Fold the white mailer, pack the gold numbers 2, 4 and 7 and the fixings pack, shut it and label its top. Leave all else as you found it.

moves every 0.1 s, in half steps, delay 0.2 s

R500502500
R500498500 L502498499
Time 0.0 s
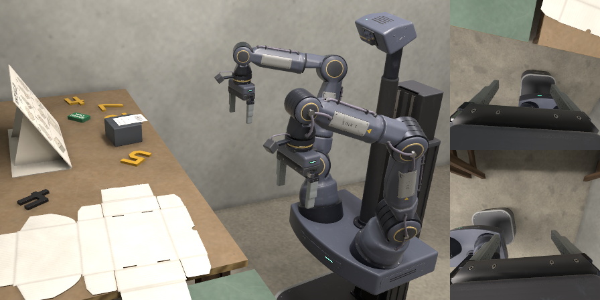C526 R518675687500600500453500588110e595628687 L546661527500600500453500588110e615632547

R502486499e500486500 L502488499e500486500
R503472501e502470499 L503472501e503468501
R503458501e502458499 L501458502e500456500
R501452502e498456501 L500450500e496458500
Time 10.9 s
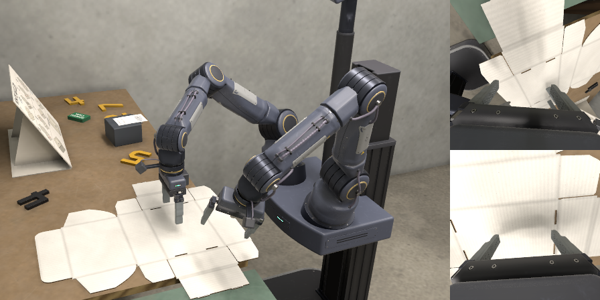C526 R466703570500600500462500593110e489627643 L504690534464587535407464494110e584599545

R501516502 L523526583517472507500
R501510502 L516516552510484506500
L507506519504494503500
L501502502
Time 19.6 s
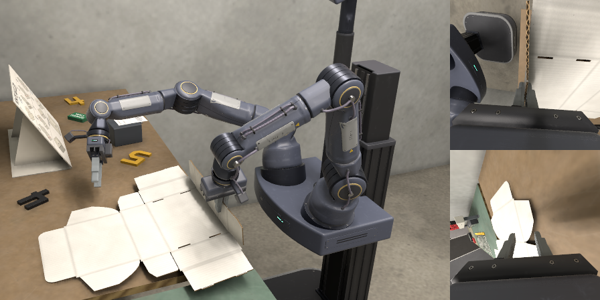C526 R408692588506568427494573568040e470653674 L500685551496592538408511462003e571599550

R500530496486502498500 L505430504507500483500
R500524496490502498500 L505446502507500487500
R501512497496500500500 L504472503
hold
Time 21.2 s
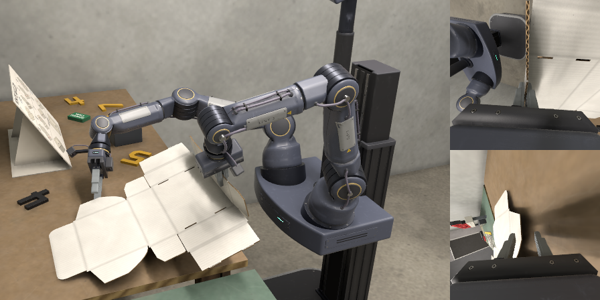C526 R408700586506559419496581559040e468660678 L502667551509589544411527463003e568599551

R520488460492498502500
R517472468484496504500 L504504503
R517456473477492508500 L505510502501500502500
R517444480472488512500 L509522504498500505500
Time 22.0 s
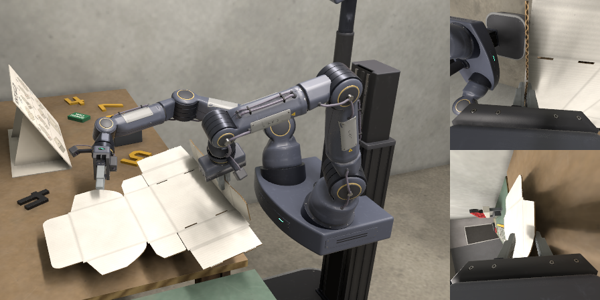C526 R414690574509544411486589543040e468661678 L502670551507590544411525462003e571598551

R523442492472480519500 L513556502491502518500
R524446494474480523500 L508556503491504521500
R526448493477478525500 L504554503488504524500
R529450494479478525500e498512479 L501552502489502526500
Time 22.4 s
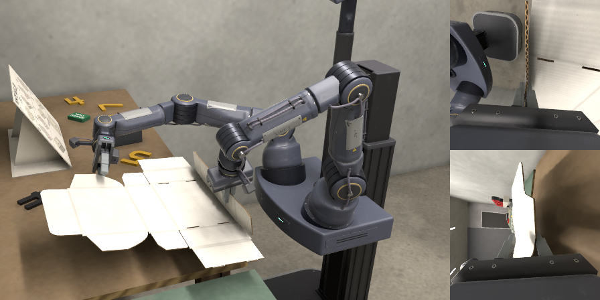C526 R418676572518523404469594517040e468665679 L505682553495592539409512461003e577597551

R532446497480478526500 L500550500489502526500
R534452500481480528500 L499542498488502524500
R536452504484480529500 L499532498487500523500
R537452506487482532500 L496520497489500522500
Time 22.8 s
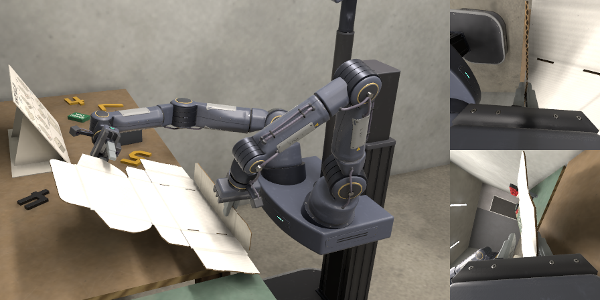C526 R423665571530512405452587496040e467667675 L505693553478592533408491462003e582596550

R539454506488482533500 L494516497489500522500
R540454508488482533500 L494514497489500522500
R539458509489484531500 L495512498491500521500
R526472507492490520500 L497508499496502513500
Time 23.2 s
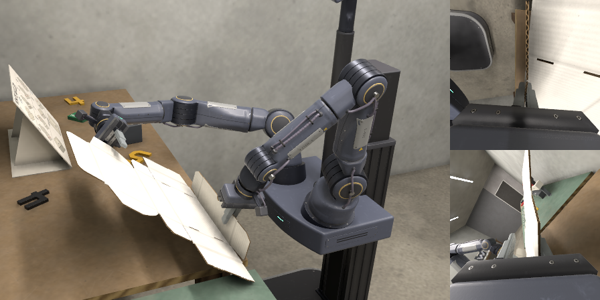C526 R431655572540510409435573479040e467664673 L504698552462589525411473463003e585596550

hold
hold
hold
R502500499500500500460
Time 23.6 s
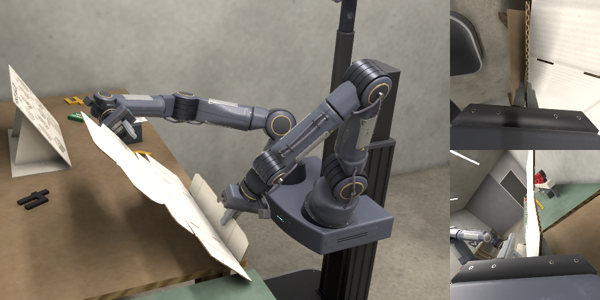C526 R436649573545511412427562470040e468661673 L503699552453586521414462465003e587596550

hold
hold
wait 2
R503502501
hold
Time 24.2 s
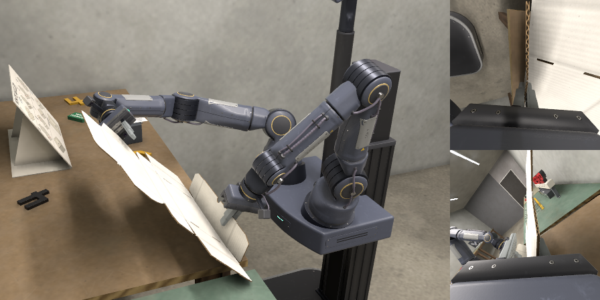C526 R436649573545511412427562470028e468661673 L503699552453586521414462465003e587596550

hold
hold
hold
hold
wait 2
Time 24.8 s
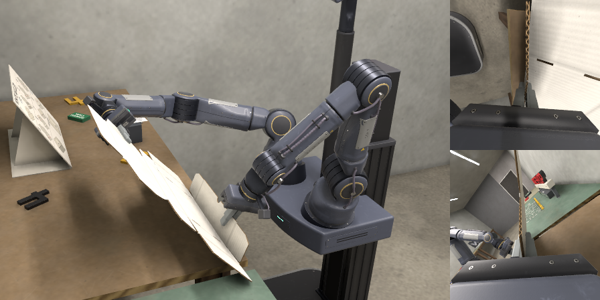C526 R436649573545511411427562470003e468661674 L503699552453586521414462465003e587596550

hold
R503506501497500508500 L498504501503500494500
R502516499491500521500 L495504498507498483500
R503528501487498532500 L492502497509498477500
R507538501486498534500 L492502497510498477500
R514544502486498534500 L492504497509498477500
R522550502486498534500 L490504498508496480500
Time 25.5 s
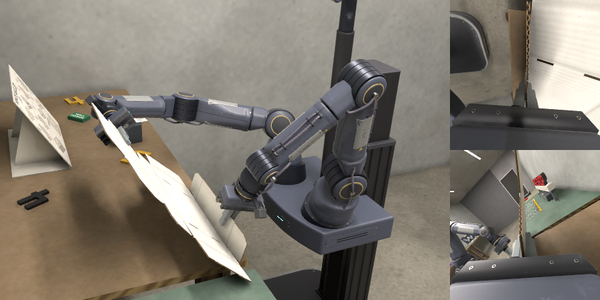C526 R435651573543512411420550468003e468662675 L503699551462589525411472464003e583596550

R526550502487498532500 L490504498507496483500
R528550506488498529500e500542534 L490504498507496483500
R529548508490498528500 L491504500505498484500
R529544508489498526500 L493504499504498487500
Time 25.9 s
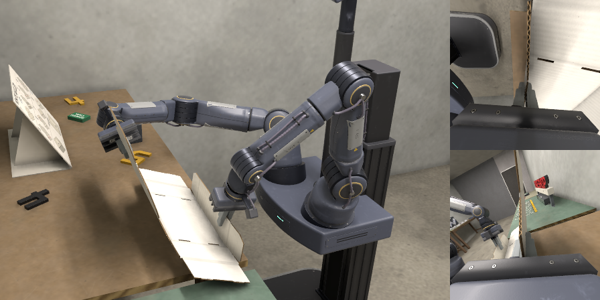C526 R437660574540513409410526464003e468668682 L501699551476592531408488464003e576598549

R526538507490498528500 L496504500504498491500
R523532506488498529500 L496504500502498495500
R519522506490500523500
R511510503494500514500 L498504501500498500500
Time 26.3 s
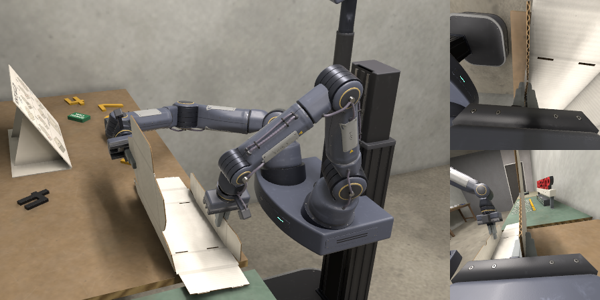C526 R442669576538514408407505462003e468675689 L500699550485593534407499463003e570600549

hold
hold
hold
L501504502500498500540
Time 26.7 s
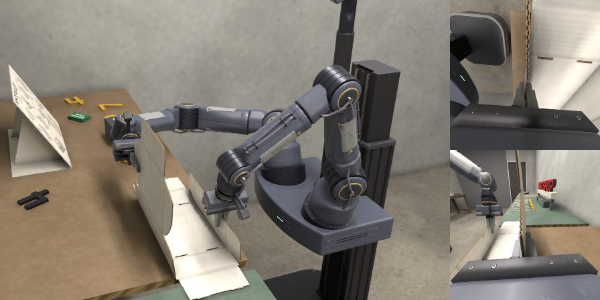C526 R444671576536514408408493462003e469677692 L500699550486593535407500463003e569600549

L501504502500498500540
L501504502500498500540
L501504502500500500540
L501504502500500500540
L500502500500498500540
L502500499500498500539
hold
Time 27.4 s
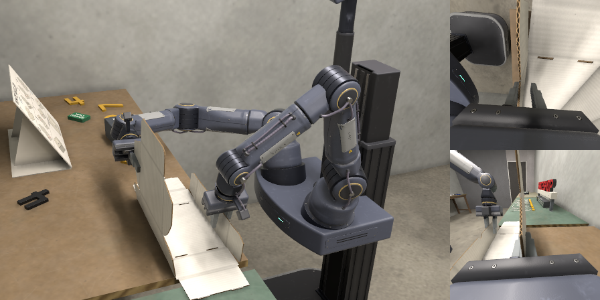C526 R444671576536514408408493462003e469677692 L500699550486593535407500463023e569600549

hold
hold
hold
hold
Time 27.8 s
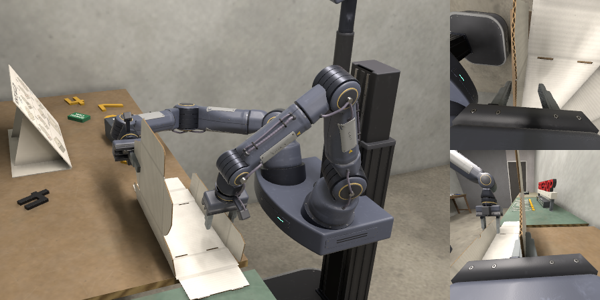C526 R444671576536514408408493462003e469677692 L499699550486593535408500462063e569600549

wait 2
L502490499
L504468495
L509448491
L518438491499500503500
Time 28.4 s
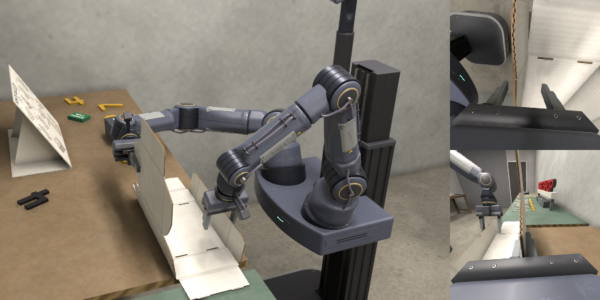C526 R444671576536514408408493462003e469677692 L500698550486593535408500462070e569600549

L539452489496500509500
L569478482493500517500
L594498473491500523500
L608510469491500525500
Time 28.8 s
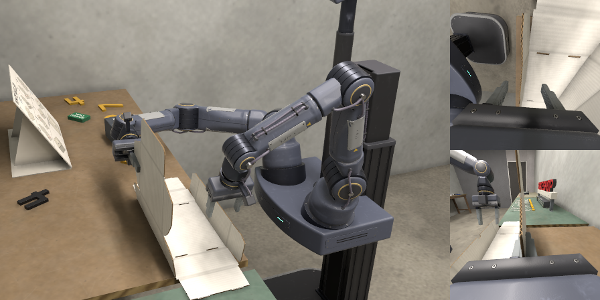C526 R444671576537514408408493462003e469677692 L503687548483593533408497462070e579597550

L600520471490500523500
L585534476491500518500
L556556482493502513500
L523578488
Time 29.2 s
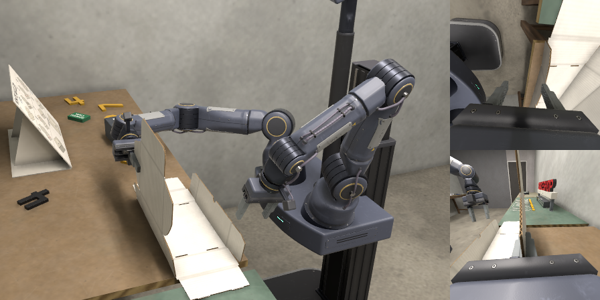C526 R444671576537514408408493462003e469678692 L523688542467591527410479463070e605597554

L501586488
L488572481
L478548471
L468524460
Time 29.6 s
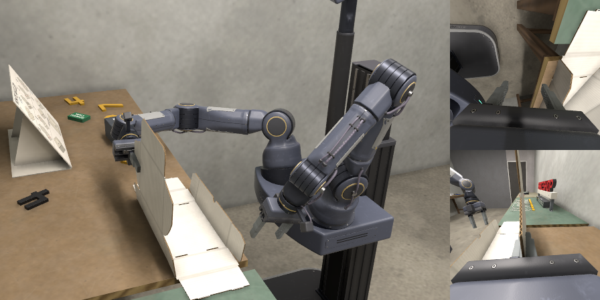C526 R444671576536514408408493462003e469678692 L530702539462589525411473464070e601596553

L459506460
L452500464501500497500
L450496474504498491500
L448490482507498483500
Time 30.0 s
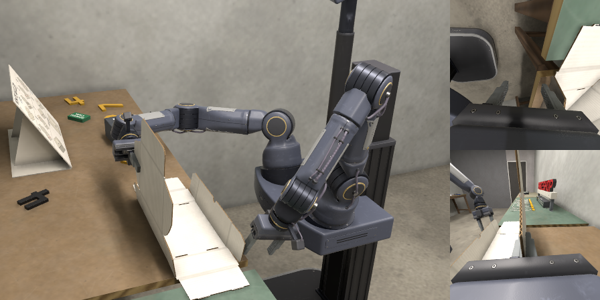C526 R444671576536514408408493462003e469678692 L524709532463589525411473464070e587597548

L451484496509500475500
L453476509511500474500
L457470520510500477500
L462468531507500483500
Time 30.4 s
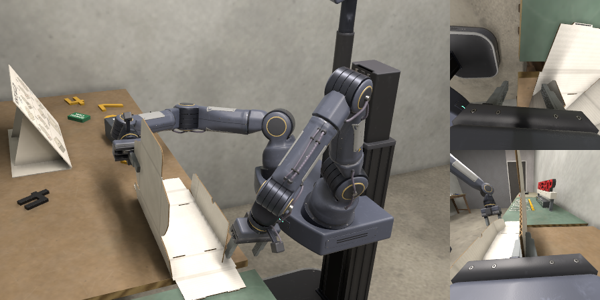C526 R444671576536514408407493463003e469677692 L513707528474592529408486462069e574600546

L468474542504500491500
R504502500 L471482549
L479490554
L485496553
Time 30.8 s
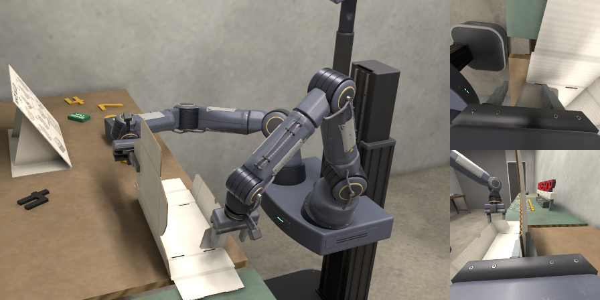C526 R444671577536514408407493463003e469678692 L505700533486593534408500462070e566601549

L488500551
L489500548
L493500538
hold
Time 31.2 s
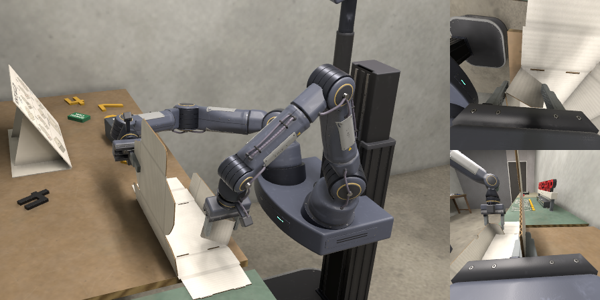C526 R444671576537514408408493462003e469678692 L501699543486593535408500462070e566599552

L502502504
hold
hold
hold
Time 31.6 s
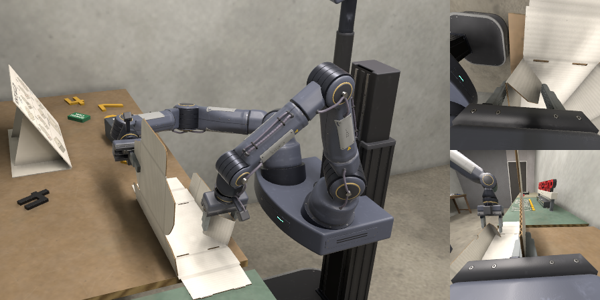C526 R444671576537514408408493462003e469678692 L499699549486593535408500462070e566599553

hold
L503500501
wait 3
L503500501500500500460
L503500501500500500460
L501500502500500500460
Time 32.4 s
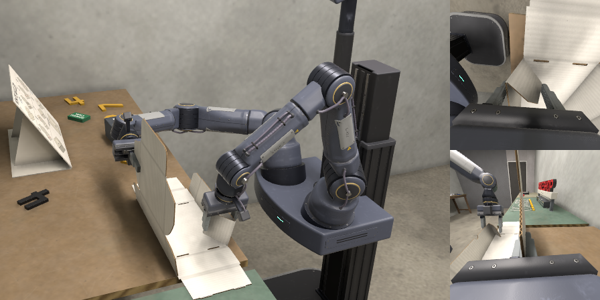C526 R444671576537514408408493462003e469678692 L499699549486593535408500462070e566599553

L501502502
L500502500500502500460
L502502499500502500472
hold
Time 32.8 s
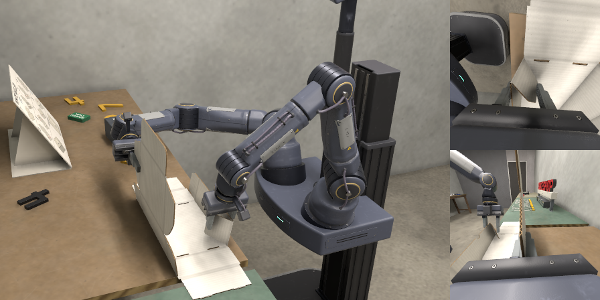C526 R444671576537514408408493462003e469678692 L499699549486593535408500462048e566599553

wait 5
L503500501500500500537
hold
hold
hold
hold
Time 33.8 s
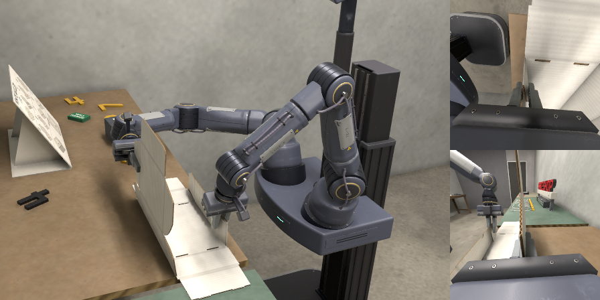C526 R444671577536514408408493462003e469678692 L499699549486593535407500462013e566599553

hold
hold
hold
hold
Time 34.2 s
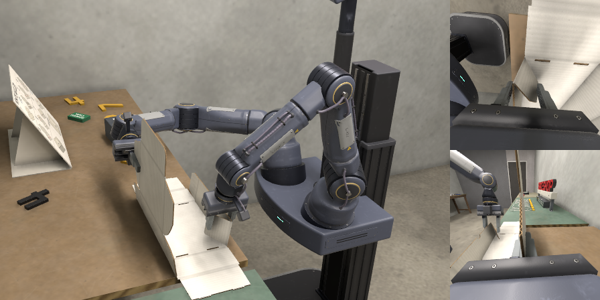C526 R444671576536514408408493462003e469678692 L499699549486593535407500462050e566599553

hold
hold
hold
L500496500
L497486499
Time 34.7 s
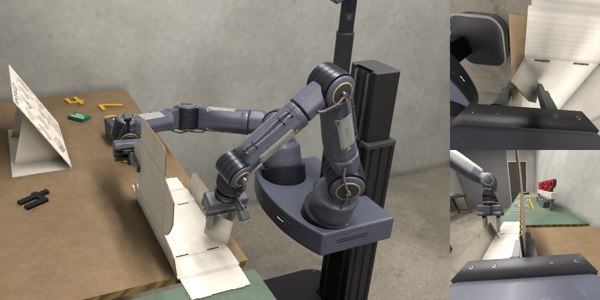C526 R444671576537514408408493462003e469678692 L499699549486593535407500462050e566599553

L492472497
L489462497
L489454497
L489448497
